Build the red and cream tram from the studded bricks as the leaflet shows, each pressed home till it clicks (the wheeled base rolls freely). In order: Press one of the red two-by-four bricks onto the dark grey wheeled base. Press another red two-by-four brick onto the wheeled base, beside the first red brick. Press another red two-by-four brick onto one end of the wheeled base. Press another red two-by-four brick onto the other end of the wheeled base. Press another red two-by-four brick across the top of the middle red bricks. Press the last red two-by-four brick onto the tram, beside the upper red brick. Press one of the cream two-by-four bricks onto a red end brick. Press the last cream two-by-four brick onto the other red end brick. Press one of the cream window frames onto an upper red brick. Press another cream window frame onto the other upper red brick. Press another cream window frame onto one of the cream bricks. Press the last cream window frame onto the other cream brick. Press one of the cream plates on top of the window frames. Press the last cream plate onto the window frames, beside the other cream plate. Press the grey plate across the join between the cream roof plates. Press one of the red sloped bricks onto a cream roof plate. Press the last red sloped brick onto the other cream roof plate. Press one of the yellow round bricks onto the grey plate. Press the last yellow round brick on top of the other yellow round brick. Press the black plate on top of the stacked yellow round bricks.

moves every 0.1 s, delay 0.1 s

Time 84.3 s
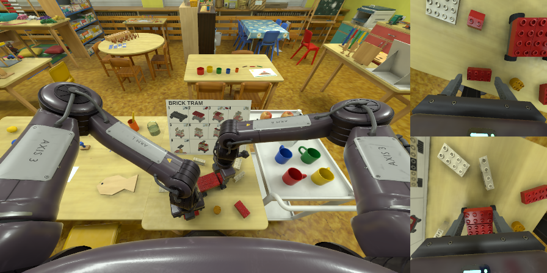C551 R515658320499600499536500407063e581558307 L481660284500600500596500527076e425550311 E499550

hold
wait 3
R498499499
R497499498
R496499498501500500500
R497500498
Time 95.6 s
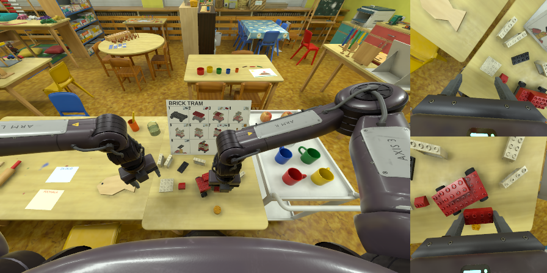C551 R512651305500600501600500501063e579549308 L436639308500600501584499555076e379539279 E499550

R486493511500482501500 L448499490500495501500
R488498509500484501500 L449500490500495500500
R490502507500486500500 L449500490500495500500
R492506506500490500500 L448500489500495501500
R496509503500495500500 L448499489500495501500
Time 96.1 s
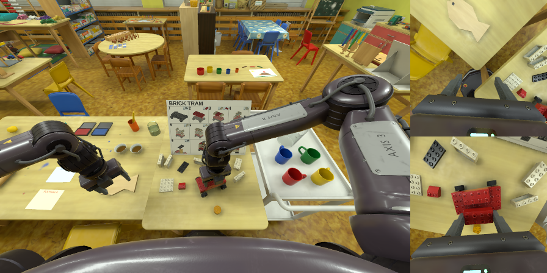C550 R505649311500600500595500533063e571546310 L406640303500600501578499562076e365552248 E499550

R500510500501498500500e497504500 L448499490500495501500e500512464
R502507499 L448499490500495501500e501503471
R501503500 L447499489500495501500e502500477
R501501500 L448498491501495501500e501495482
L448500490500495501500e501491488
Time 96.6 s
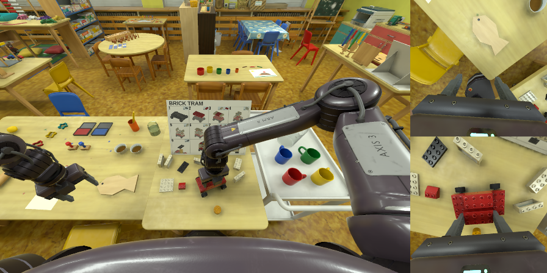C550 R504653311500600501594500535063e569548311 L377639298500600501572500569076e366558228 E499550

L448501490500495501500e500490493
Re499499500 L448502491501495501500e500488498
R501500499 L449506490500495500500e500489503
L450510490500496500500e499494510
L450514491500496501500
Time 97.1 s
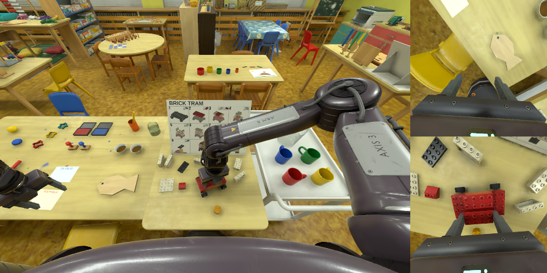C550 R505653311500600501594500535063e569548311 L347642293500600501565500576076e366552224 E499550

L451515491501495501500
L451516490501495501500
L452515490500495501500
L454515491500496501500
L460513493500496501500
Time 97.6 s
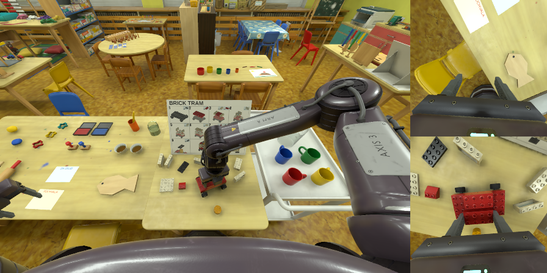C550 R505653311500600501594500535063e570548311 L317652288499600501558499582076e365555237 E499550

L467512493500497501500
L476510495500498501500
L486508496500498501500
L494505498
L499502498
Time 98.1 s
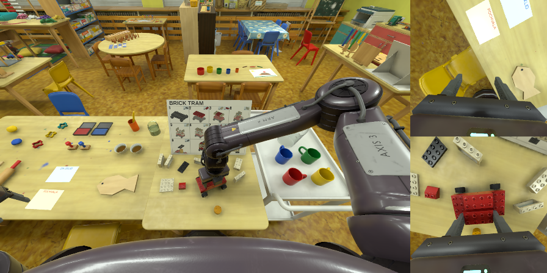C550 R505653311500600501594500535063e570548311 L305658286499600501554500584076e366560248 E499550

hold
hold
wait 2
L502498499
R502500499 L504497499
L504497498
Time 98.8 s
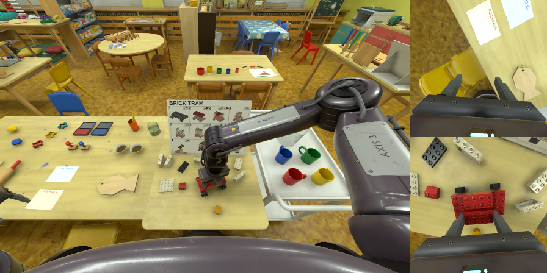C550 R505653311500600501594500535063e570548311 L304658286498600501554500584076e366561249 E499550

L503498498
R501499499
R501499499
hold
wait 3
R501500500499499500500
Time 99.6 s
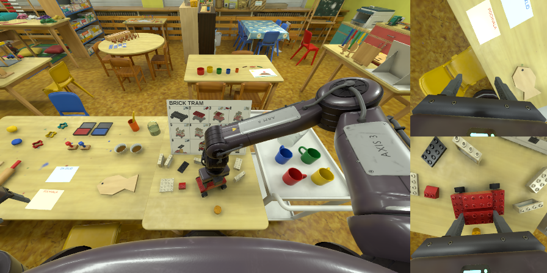C550 R505653311500600501594500535063e570548311 L305658286498600501554500584076e366560248 E499550

R501501501
R501501501499500500500
R501501501499500500500
R501501500
R501501499
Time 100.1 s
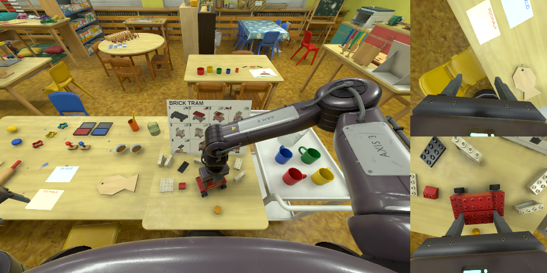C550 R505654312500600499593500536063e570548311 L305658286498600501554500584076e366560248 E499550

R501502499
R501503499
R501505499
R501508499
R502511499
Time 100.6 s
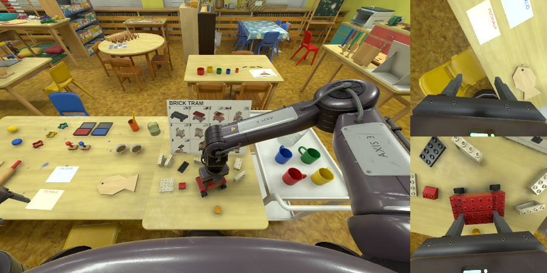C550 R505655312500600499593500536063e570549311 L305658286498600501554500584076e366560249 E499550

R502513499
R502512499
R502510499
R502506499
R503501499
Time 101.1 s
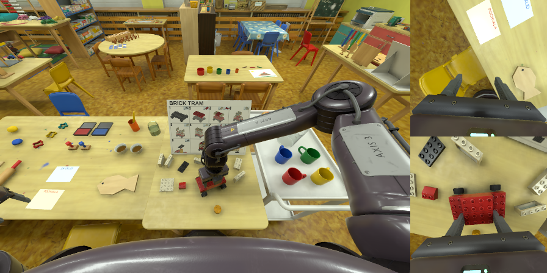C550 R505656313500600499593500536063e569550312 L305658286498600501554500584076e366560249 E499550

hold
R501500498
hold
hold
hold
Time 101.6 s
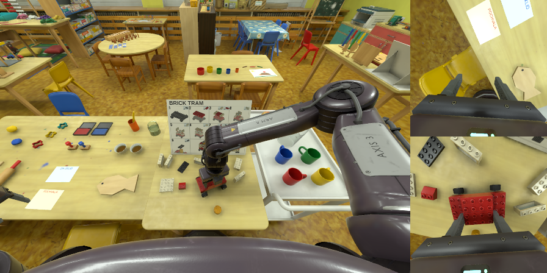C550 R505655312500600499593500536063e570549311 L305657286498600501554500584076e366560248 E499550

hold
hold
R501500499
hold
hold
R501500499500500500513
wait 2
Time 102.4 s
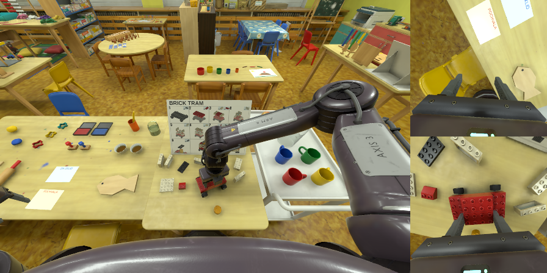C550 R505656312500600499593500536063e570550311 L305658286498600501554500584076e366560248 E499550

hold
hold
hold
R501499499
R501494499
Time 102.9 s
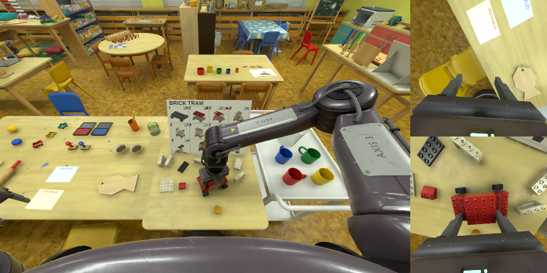C550 R505656312500600499593500536076e570550311 L305658286498600501554500584076e366560248 E499550

R501486500
R504477503500498500500
R510471507500494500500
R521475516500487500500
R531483525500481501500
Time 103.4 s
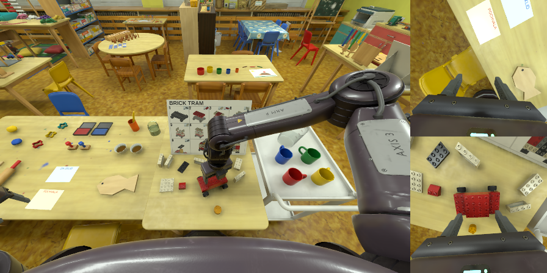C550 R509645315500600499590500543076e573544310 L305658286498600501554500584076e366560248 E499550

R535492530500478501500e522486489
R537498530500477500500
R537501530500476500500
R536502530501476500500
R532505527501479500500
